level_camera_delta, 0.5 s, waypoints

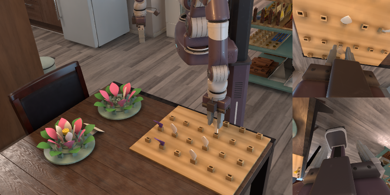R -69 660 1635, 0 100 0, 1 0 100, 94. L 215 781 1001, 0 100 -1, -78 1 62, 30. Base. Camera 872, -4 54 84, 100 7 0

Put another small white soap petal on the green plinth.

R500500501500500500500 L445419527500525500470 B500500500
